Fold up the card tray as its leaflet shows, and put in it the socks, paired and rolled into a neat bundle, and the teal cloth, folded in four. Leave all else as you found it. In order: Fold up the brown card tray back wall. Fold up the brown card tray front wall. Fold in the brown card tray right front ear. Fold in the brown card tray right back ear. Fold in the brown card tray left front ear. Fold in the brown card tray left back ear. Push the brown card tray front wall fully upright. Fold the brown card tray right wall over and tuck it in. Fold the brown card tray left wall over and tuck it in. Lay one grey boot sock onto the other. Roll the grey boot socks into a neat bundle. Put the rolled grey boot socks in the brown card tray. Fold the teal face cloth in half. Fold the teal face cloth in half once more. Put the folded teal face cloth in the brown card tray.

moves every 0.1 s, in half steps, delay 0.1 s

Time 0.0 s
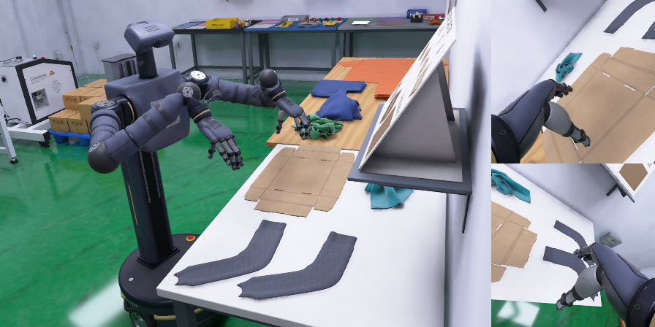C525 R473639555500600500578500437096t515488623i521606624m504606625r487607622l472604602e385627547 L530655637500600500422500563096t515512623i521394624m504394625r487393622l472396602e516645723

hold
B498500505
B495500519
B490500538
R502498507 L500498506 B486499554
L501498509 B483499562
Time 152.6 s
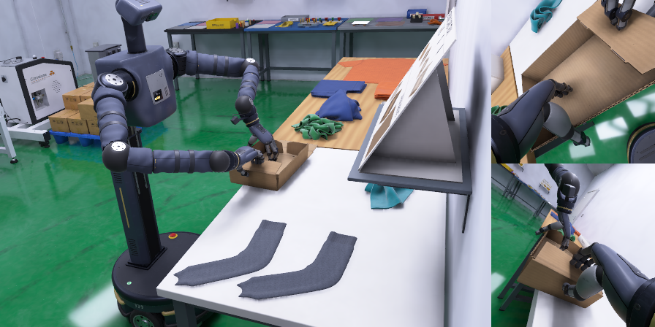C525 R490676615528586542548449572043t515518624i521576625m504576625r487576621l473578609e394630556 L499688663481598510414478547096t515512623i521394624m504394625r488393621l472395602e495617748

R505508504488498509500 Lt500500501
R505510504488498509500m501499500 Lt500501500
R506510502488498509500
R506510502489496507500
R504512501489496507500
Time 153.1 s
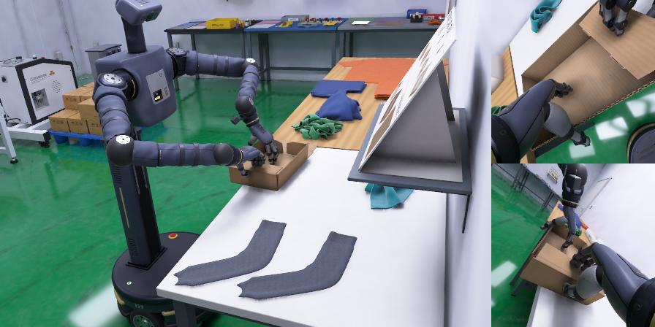C525 R491678615522592533549460577043t515518624i521576625m504576625r487576621l473578609e399626555 L499688663481598510414478547096t515512623i521394624m504394625r488393621l472395602e495617748

R503516503488498509500
R503518503488498509500m500499500 Lm500496501
R504516501491498507500
R504514500493498506500
hold
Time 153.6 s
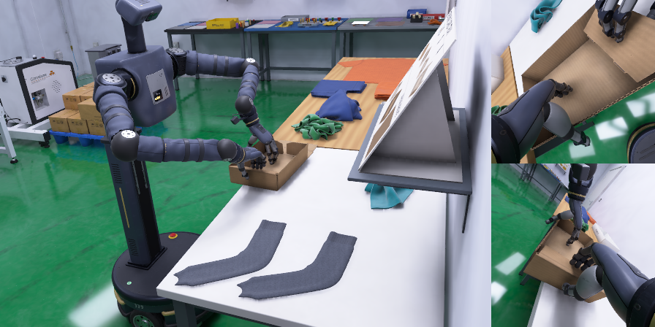C525 R491680616517595526550469581043t515518624i521576625m504576625r487576621l473578609e402623556 L499687663481598510414478547096t515512623i521394624m504393625r488393621l472395602e495617748

R503508499i501500500
Rm499498501
hold
Ri500499500
hold
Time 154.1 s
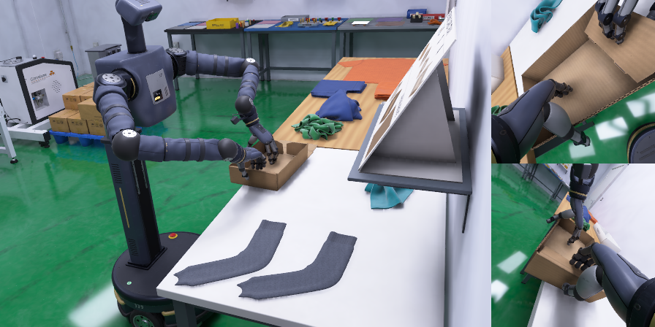C525 R491680616516595526549470582043t515518624i521576625m504576626r487576621l473578609e403623556 L499687663481598510414478547096t515512623i521394624m504393625r488393621l472395602e495617748

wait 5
Rm501498500
hold
hold
hold
Rm500497499 Lm499497500
hold
hold
R503506499
hold
hold
Ri499500500
Lm500497501
hold
hold
hold
Ri501500500
hold
Rm499497500 Lm500497502
hold
R503506499497500501500t500504500i500495499m500499500r500495500l500495500
R503510499495500502500i500495500m501500500
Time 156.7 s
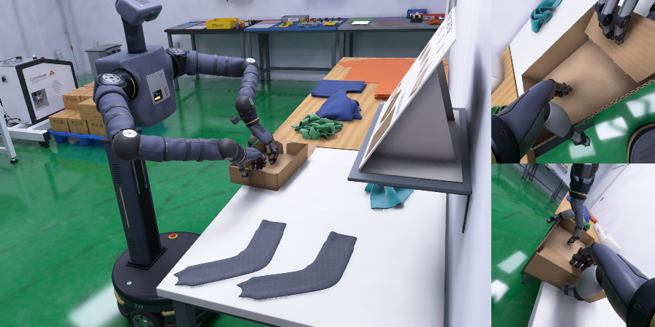C525 R491680616516595525549470582042t515518624i521575625m503576625r487576621l473578609e403623556 L499687663481598510414478547096t515512623i521394624m504394626r488393621l472395602e495617748

R503514497492500505500i499500500r500495500l500495500
R501516498491498507500t500503500i500501500r500495500l500495500
R501516498491498507500t500503500r500501500l500495500 Lm499497500
R501516496491498507500r500501500l500495500
R501516496488498509500t499503500l500495500
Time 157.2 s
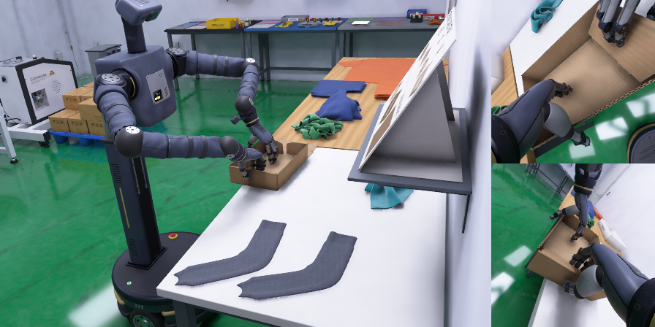C525 R490682616512598519550478584037t516524624i521575625m504576625r487573621l472569609e405620556 L499687663481598510414478547096t515512623i521394624m504394626r488393621l472395602e495617748

R501516496488498509500t499503500l500495500
R501516496491498507500t500503500l500495500
R501516496491498507500t500503500l500501500
R500516494491498507500t500503500l500501500 Lm500497500
R500518494490498509500
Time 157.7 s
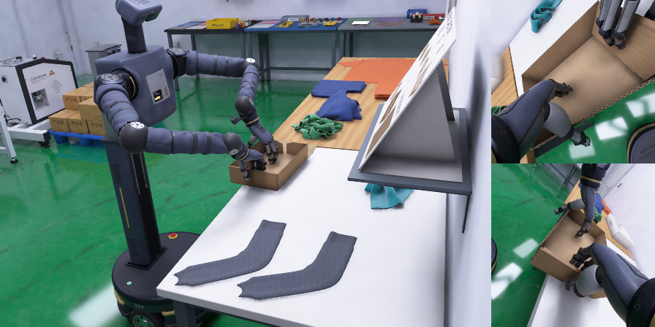C525 R490684615507599510549488587033t515528624i521575625m505576625r487573621l472566609e409618557 L499687663481598510415478547096t515512623i521394624m504393625r488393621l472395602e495617748

R500516494491498507500t500503500
R502512494494498504500
R501508496t500502500
Rt500502500 Lm499497501
hold
Rt500502500
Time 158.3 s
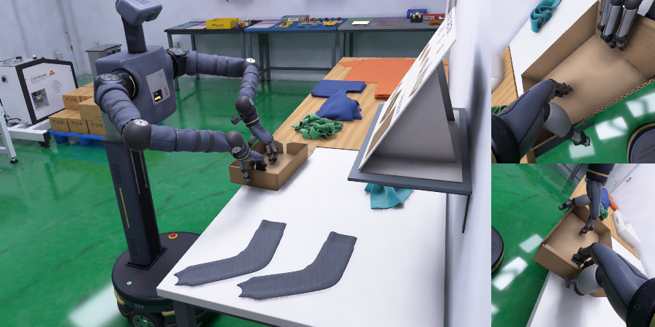C525 R490686615504600505547494588028t515533624i521575625m505576625r487573621l472567609e411616558 L499688663481598510415478547096t515512623i521394624m504393625r488393621l472395602e495617748

Lm499498502
Rt500502500
hold
Rt500502500
hold
Rt499500500
Rt500505499i500496500m500498500l500506500
Rt501513495i499492499m500496499r500498500
Rt502518493i499489498m500494499r500497500l500504500
hold
